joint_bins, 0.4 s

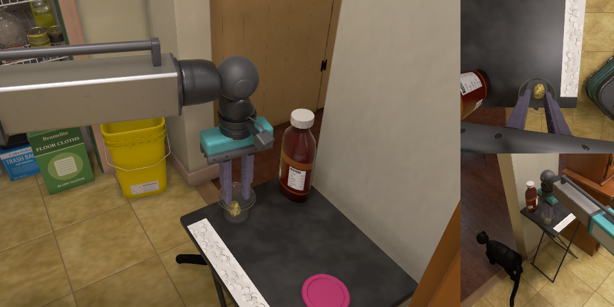R joints 59 87 234 0 -87 -96, 434 -647 748, 0 0 -100, -60 80 0, 29. Torso joints 536. Camera -152 -791 1343, 75 20 -63, 25 -97 0

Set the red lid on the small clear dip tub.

138 137 141 128 119 118 58 128
